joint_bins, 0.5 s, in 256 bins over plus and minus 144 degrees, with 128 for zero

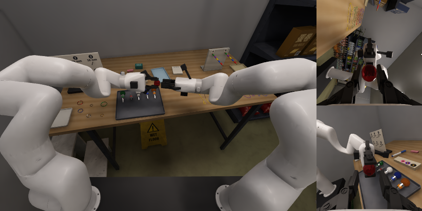R joints 31 9 -24 127 103 79 -115, 541 -46 181, 17 98 -3, 92 -17 -34, 47. L joints 14 19 -7 113 95 87 -22, 552 19 177, -4 -100 -2, 34 -3 94, 33. Camera -24 0 644, 66 0 -75, -1 -100 0

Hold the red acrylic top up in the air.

130 130 130 126 131 126 128 135 128 128 128 128 128 128 128 0
